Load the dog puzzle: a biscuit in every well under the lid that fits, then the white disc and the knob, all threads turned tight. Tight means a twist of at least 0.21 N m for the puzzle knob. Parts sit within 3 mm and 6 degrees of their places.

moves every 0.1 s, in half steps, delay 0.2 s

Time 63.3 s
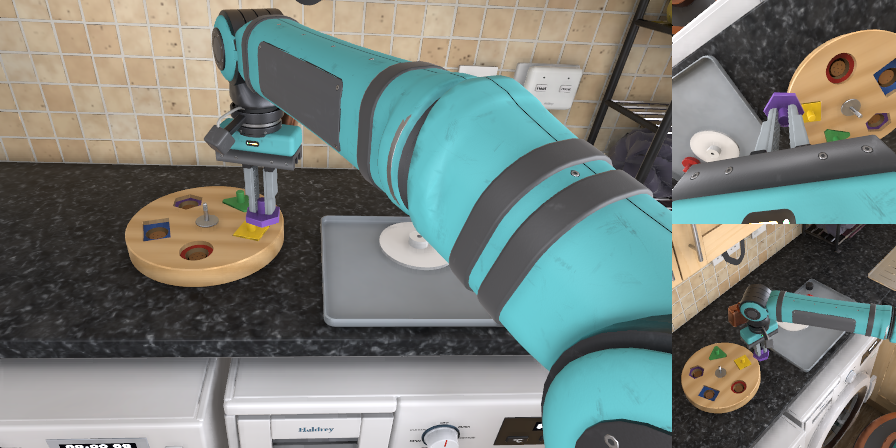C533 R469590398500600500402500518014

R411506588
R414508590500496502500
R418516593500496502500
R420522591
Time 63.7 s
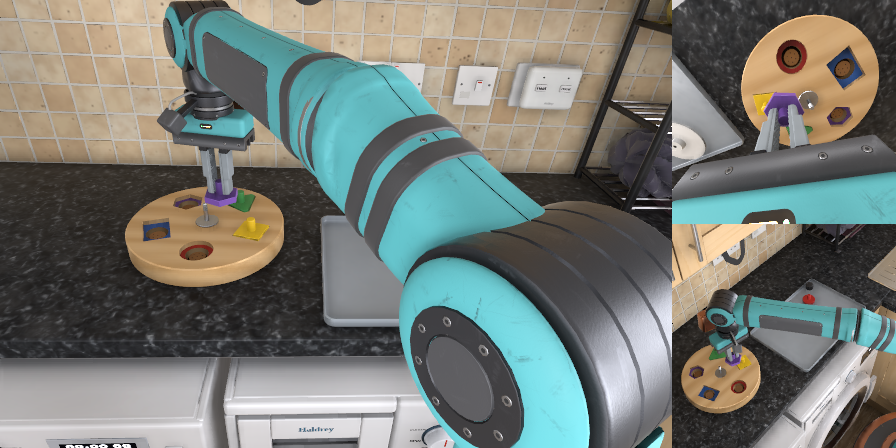C533 R452591414501600500401501516014

R425538583502496500500
R433550570502496500500
R456556545
R479552524500498502500
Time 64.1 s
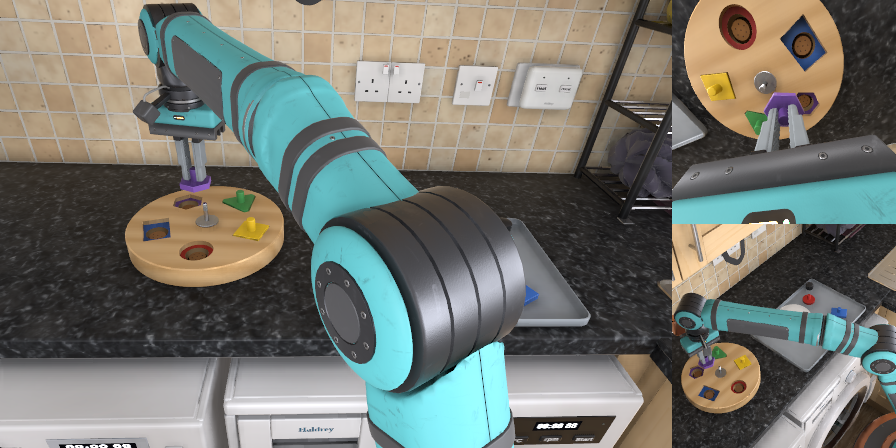C533 R440596428500600500401500514014

R497532506
R502514500
hold
hold
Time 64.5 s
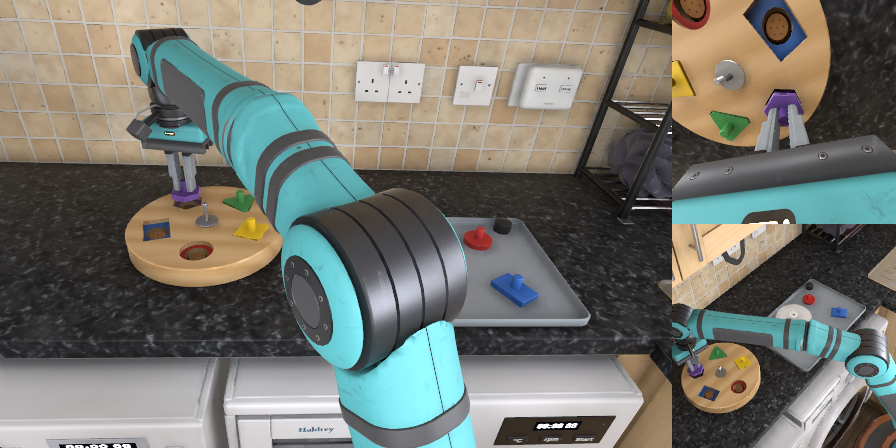C533 R435605432500600500401500513014

hold
hold
R502500498
R502504498
R502508498
